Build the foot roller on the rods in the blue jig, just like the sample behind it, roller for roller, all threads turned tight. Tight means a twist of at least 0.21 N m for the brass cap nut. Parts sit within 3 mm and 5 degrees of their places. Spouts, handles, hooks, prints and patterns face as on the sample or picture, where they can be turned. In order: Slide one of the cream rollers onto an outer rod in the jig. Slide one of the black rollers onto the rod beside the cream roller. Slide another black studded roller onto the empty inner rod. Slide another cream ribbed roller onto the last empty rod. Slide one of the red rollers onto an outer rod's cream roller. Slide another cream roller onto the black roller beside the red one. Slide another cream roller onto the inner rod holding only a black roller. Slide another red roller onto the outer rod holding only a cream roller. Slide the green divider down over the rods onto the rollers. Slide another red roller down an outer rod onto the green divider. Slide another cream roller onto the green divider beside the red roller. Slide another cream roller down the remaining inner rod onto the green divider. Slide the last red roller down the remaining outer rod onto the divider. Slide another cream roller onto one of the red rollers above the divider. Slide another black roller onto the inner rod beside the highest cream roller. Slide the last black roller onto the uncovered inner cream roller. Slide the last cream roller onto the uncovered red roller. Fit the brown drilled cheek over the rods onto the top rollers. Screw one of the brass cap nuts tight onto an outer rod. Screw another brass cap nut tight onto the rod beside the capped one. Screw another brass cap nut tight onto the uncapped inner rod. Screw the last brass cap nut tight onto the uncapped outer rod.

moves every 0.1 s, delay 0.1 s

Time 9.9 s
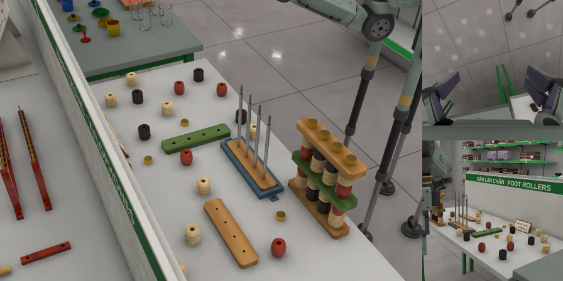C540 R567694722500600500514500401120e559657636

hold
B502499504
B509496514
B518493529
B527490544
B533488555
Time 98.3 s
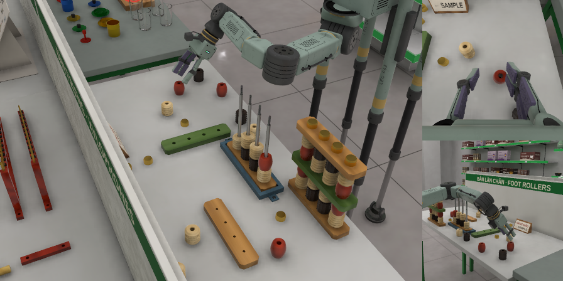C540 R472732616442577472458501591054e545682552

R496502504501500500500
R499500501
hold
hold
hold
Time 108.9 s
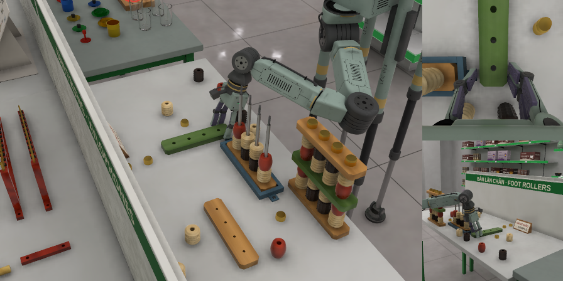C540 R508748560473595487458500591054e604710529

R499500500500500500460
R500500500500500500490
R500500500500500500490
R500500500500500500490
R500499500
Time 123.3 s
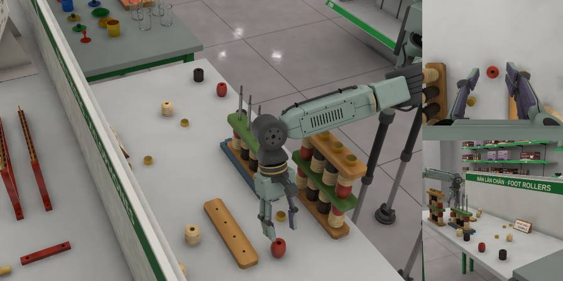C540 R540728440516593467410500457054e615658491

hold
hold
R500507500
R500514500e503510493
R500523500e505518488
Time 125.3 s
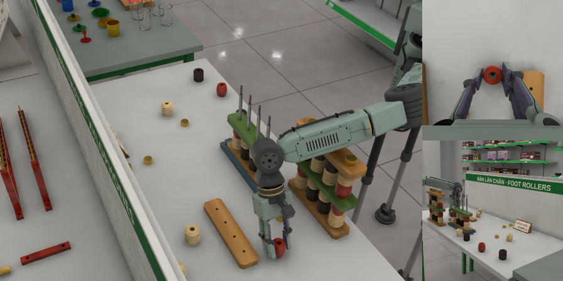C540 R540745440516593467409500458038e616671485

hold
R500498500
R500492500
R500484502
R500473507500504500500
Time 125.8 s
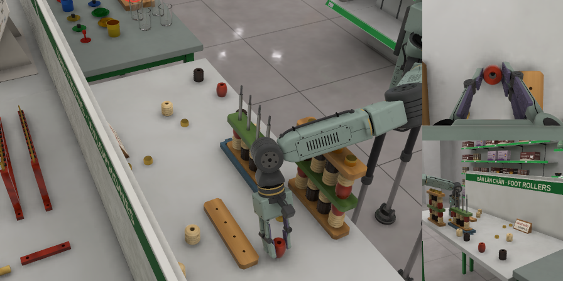C540 R540744440516593467409500458037e616670485

R499464513500509500500e514484499
R499459521500513500500e520490494
R499458526500516500500e522495492
R499459528500518500500e519496493
R499458529500519500500e516494496
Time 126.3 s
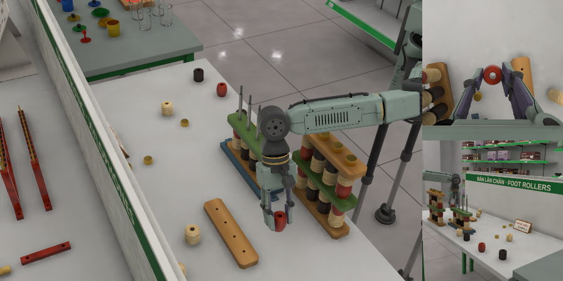C540 R540726448509593464403499475037e624664483

R499459529500518499500e513487501
R498458530500519499500e510489501
R498459529501519499500e508493500
R498460530501519500500
R499464529500518500500
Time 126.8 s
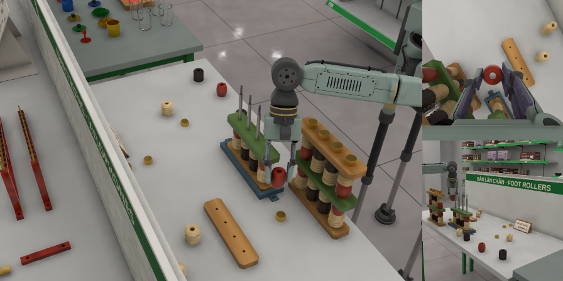C540 R539703464496593463400500510037e631660482

R498465530500518500500
R498468531500519500500
R498472532500519499500e504488506
R498477533500518499500e501493504
R498480534501518500500e495505499
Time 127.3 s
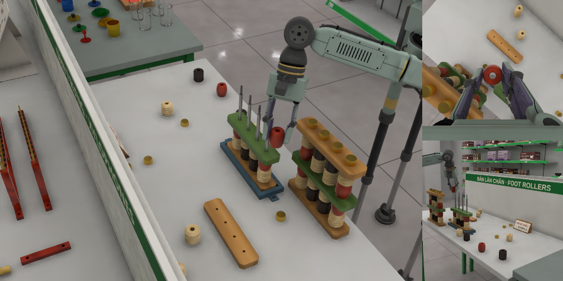C540 R539686480484593466410500543037e634653485

R498486533501517500500e495509497
R498492531500516500500e496505499
R498497528500514500500e497501500
R498500522500511500500
R499503515501507500500
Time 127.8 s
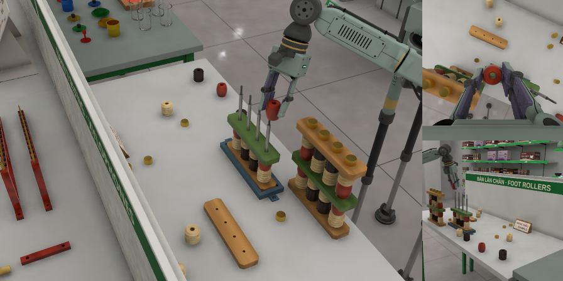C540 R538679497475593472426500568037e632655484

R499503509501504500500
hold
hold
R500500500
hold
hold
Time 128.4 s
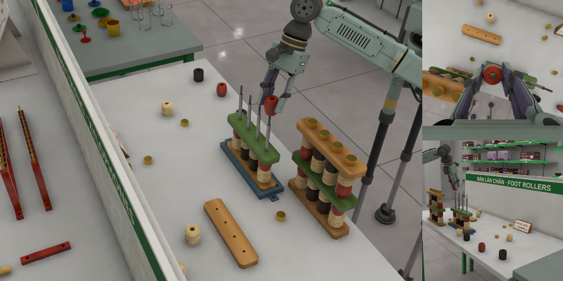C540 R537680501473593475432500573037e632656484

R500507499
R499514499
R499520499
R500523499
R500529500e503511494
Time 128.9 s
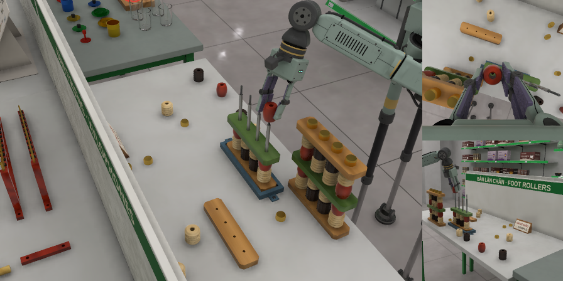C540 R537686501473593475431500573037e632658483

R500535500e504512494
R500538500
R500539500
R500534500
R501527500
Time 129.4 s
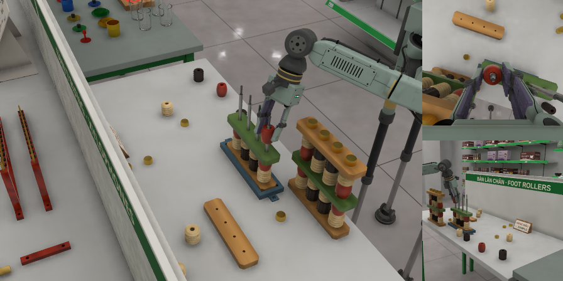C540 R537705501473593475431500573037e633667479

R501518500
R500511500500500499510e501502499
R500505501500500499505
hold
hold
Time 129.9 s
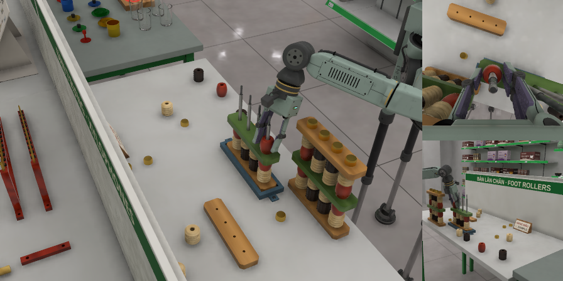C540 R537712501473593474431500573042e633670478

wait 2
R505496504
R510492509
R516487515
R518485519
R514491523499501501500e504490502
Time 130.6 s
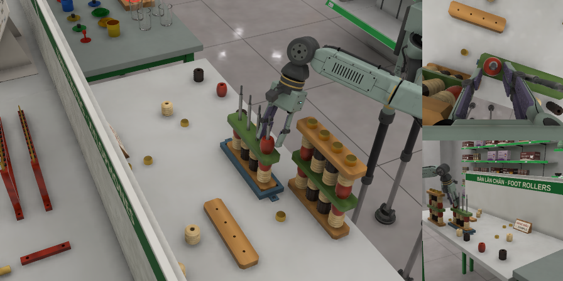C540 R542708506473593475431500573042e636668478

R507499526498501502503
R501508532497502503500
R497514538496503505505
R493520543495506506500
R490525545494509507500e473500510
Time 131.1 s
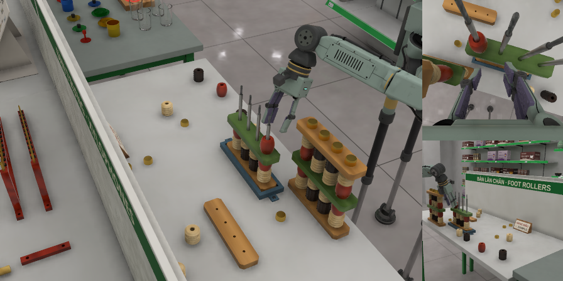C540 R544710520467590471434500575048e632666479

R488529545495510507500e471501511
R488529545495511507504
R488528542496511507500
R489526538497510507500
R491522531498508506500
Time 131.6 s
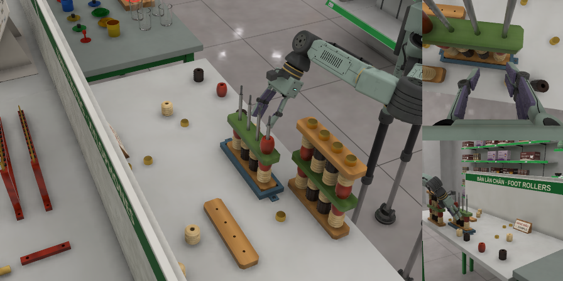C540 R538724544451582470448501585052e616668486

R493517524498506505500
R495511516498505503500
R497507510
R499503505500502501500
hold
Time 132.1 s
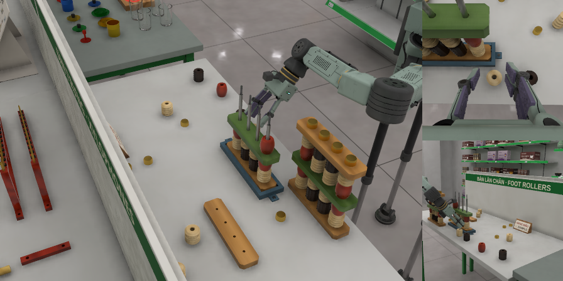C540 R535733555442577472457501590052e606671491

R500500499
hold
hold
hold
R499506500
R499513500
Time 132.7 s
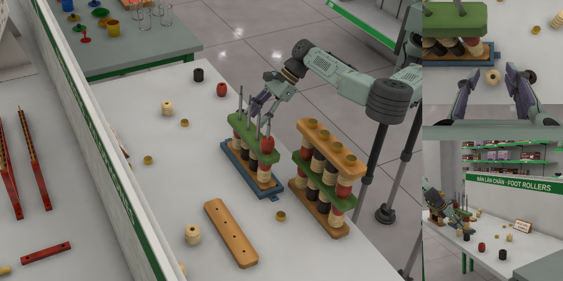C540 R535733556441576473458500591052e606671491

R499520499
R500523499e496509501
R500519500
R500512501
hold
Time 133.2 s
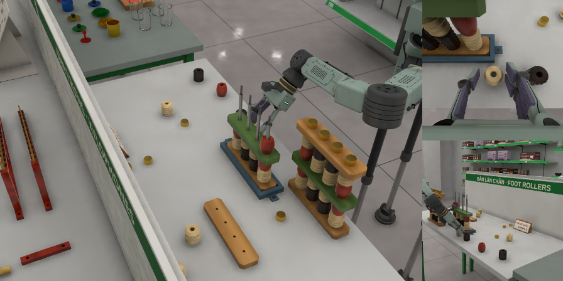C540 R534742555441576473458500591052e604676491

hold
R500500500
R500500500500500500460
R500500500500500500460
R500500500500500500460
R500500500500500500460
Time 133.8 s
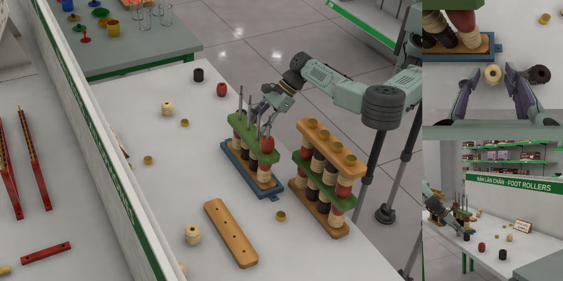C540 R534744556441576473458500591044e604676491

R500500500500500500460
hold
hold
hold
R500496500
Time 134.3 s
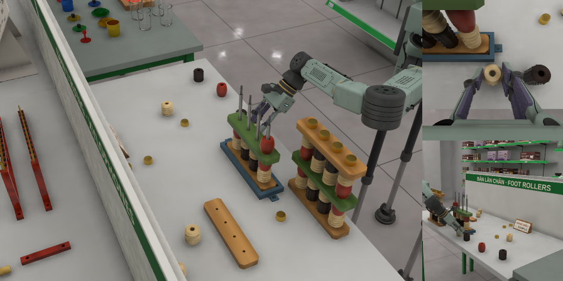C540 R534744556441576473458500591037e604676491

R500489500
R500477497
R500466494
R500456490
R499452486500501500500
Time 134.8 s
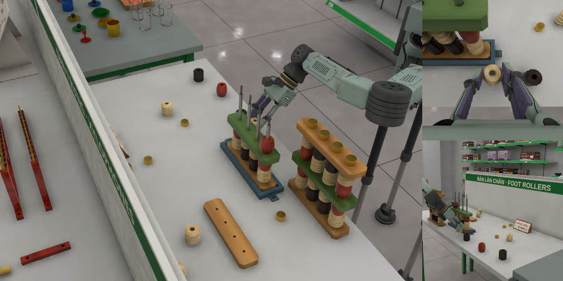C540 R534734554441576473458500591037e607672490

R499449482
R499448481500501500500e520495490
R500450482e516500491
R500451480e517493494
R501451479e518487497
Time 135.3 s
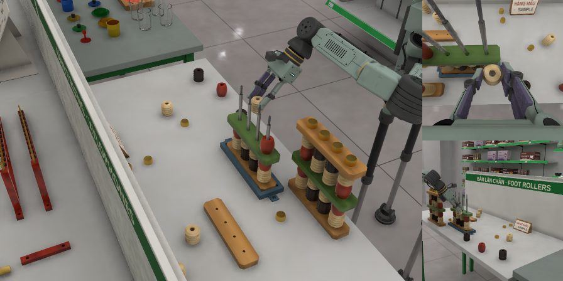C540 R534708546441577474460500592037e618666485

R502450477500499500500e518486498
R503453474500498500500e518487498
R504458470499496500500e518488498
R502468466499496500500e517494496
R498479461e517502493
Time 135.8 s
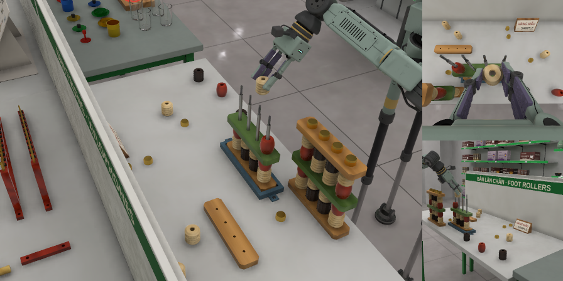C540 R535682533442577473457500590037e628659483

R494491462500500500500e515508492
R492499467500501501500e512511492
R493503475500501501500
R494503484500501500500
R497503492
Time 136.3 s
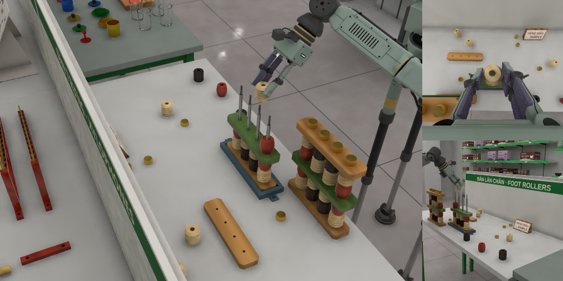C540 R533677515442577472457500590037e635663480

hold
R500500500
hold
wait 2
R500506500
R499513500
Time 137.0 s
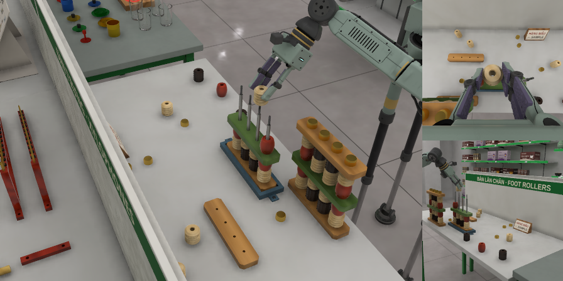C540 R532678513442577473457500590037e635664479

R499520500
R500524500
R500529500e505514494
R500534501e505515494
R500539500500501500500e504516495
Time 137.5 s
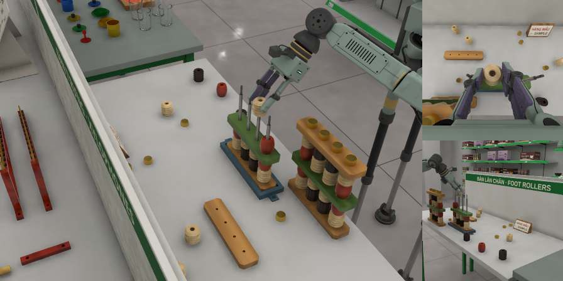C540 R532691513442577472457500590037e636671477

R500540500e504519494
R500534500
R500526501
R500518500
R501511500500500500510
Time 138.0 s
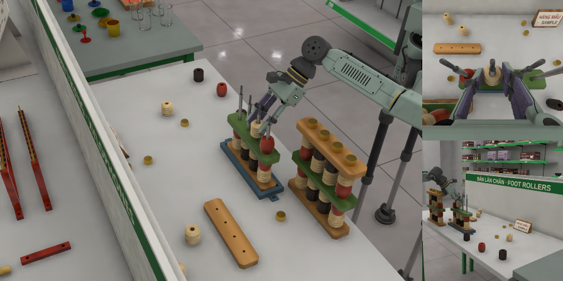C540 R532708513442577473458500591037e637679475

R501505500500500500505
hold
hold
hold
hold
R506495503
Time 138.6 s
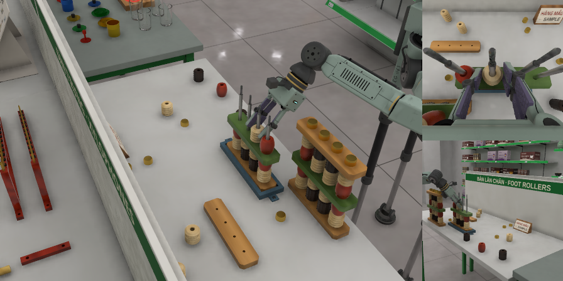C540 R532710513442577473458500591042e637680475

R513491506
R520487509
R521486512
R515489518
R505493523500499500503
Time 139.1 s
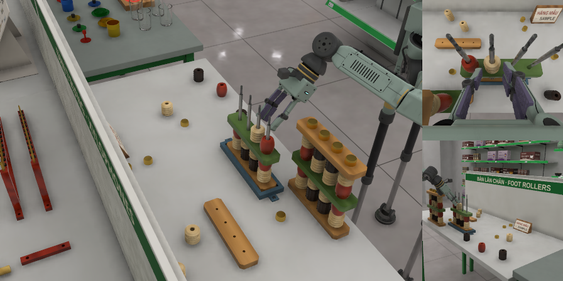C540 R540705518441576473458500591042e641677474

R496497531500499499503e476485508
R491498539e465482514
R485501541500500500500e460485517
R479505540
R470509538
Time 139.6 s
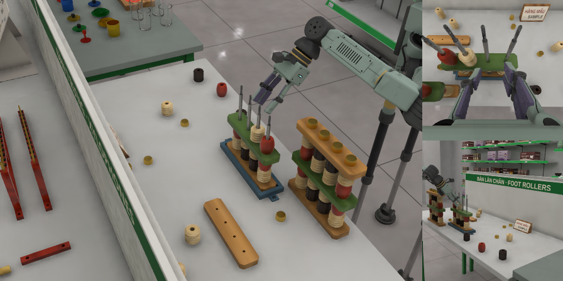C540 R535704538442576472457500590045e622669482

R463513536500500500503
R459515534
R457516533e457503530
R457516531e461505530
R456517530e463508531
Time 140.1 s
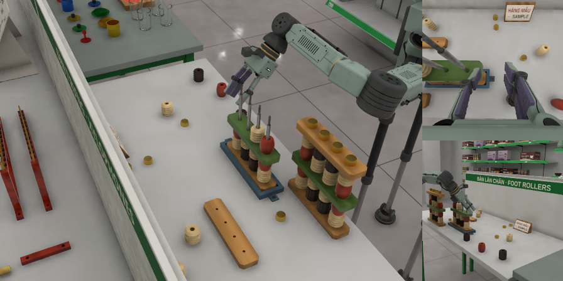C540 R515711555442577472457501590048e602669494

R456518528e466510532
R454519528500501501503e467512535
R454518527
R454518526500501501504
R453519527
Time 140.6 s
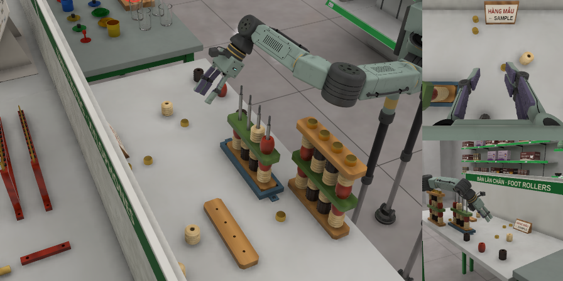C540 R489721571442577472457501590052e580676517

R454519525
R455518524e479513544
R458517522
R465514518501500501503
R473512514501500500503
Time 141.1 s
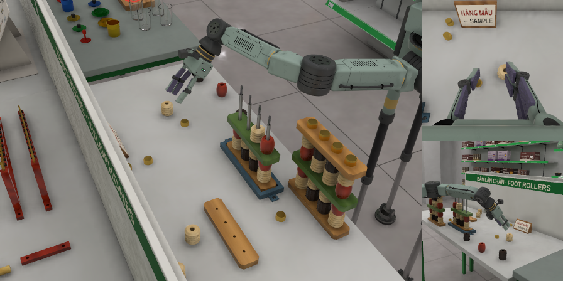C540 R467730584442577472457500590055e570684541

R481508509
R488505505500501501500
hold
hold
hold
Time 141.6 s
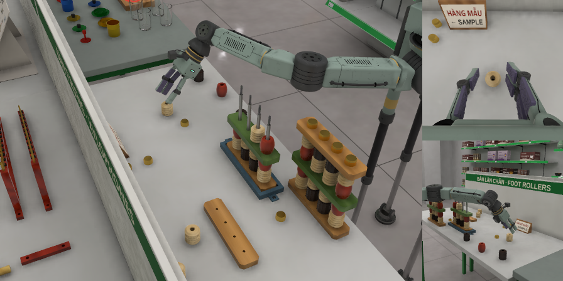C540 R461733587442577472457500590055e568686548

hold
hold
hold
R500507500
R500514501
R501521501
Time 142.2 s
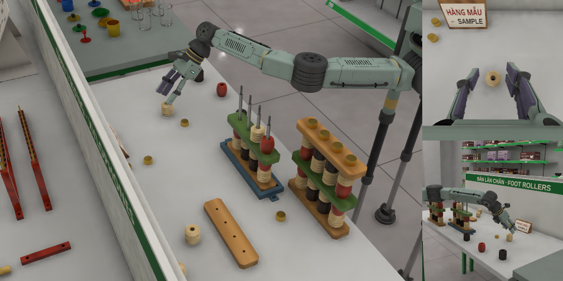C540 R462734587442577473457500590055e568687547

R501522501
R500518500
R500512500
R500505500
R500502500
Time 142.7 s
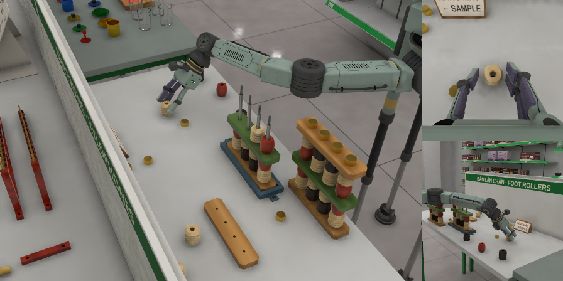C540 R462743587442577473457500590055e568692547

hold
R500500500500500500460
R500500500500500500460
R500500500500500500460
R500500500500500500460
R500500500500500500460
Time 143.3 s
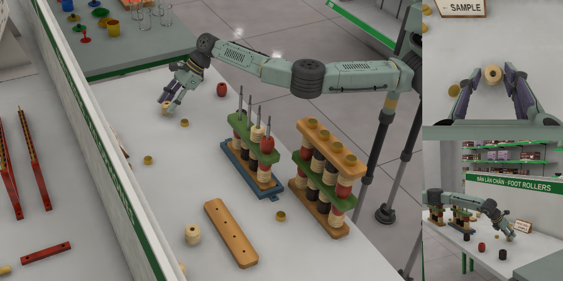C540 R462744587442577473457500590039e568692547

R500500500500500500490
R500500500500500500490
R500500500500500500490
R500495500
R500488499e500491500
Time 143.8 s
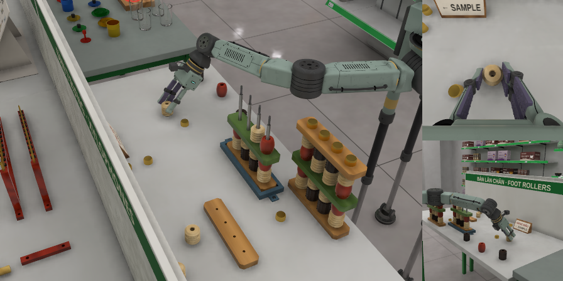C540 R462744587442577473457500590037e568692547

R504477495e502483493
R510468488
R517463479
R522463472500501499500
R525462467
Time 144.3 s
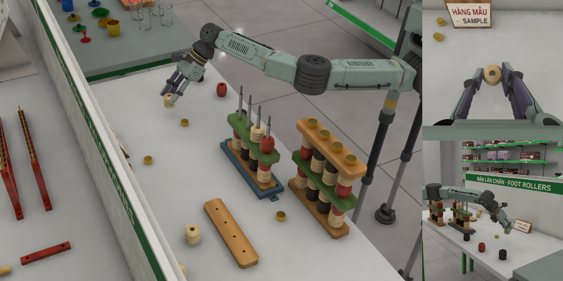C540 R466731582441576473458500591037e570684540

R526462466500501500500
R526462466500501500500e522476462
R526462466500501499500
R527461466
R527463466
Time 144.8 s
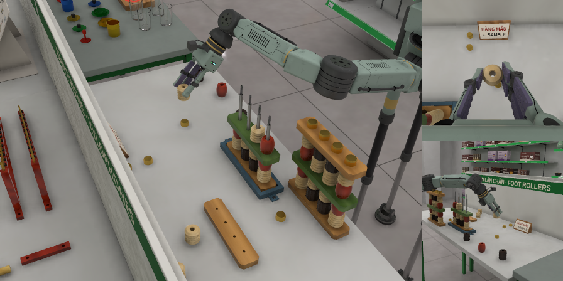C540 R481708563441576474460500592037e584671515

R527464466500501500500
R528463466e530481472
R530465466
R531467467500500499500e528495474
R534469466e527502474
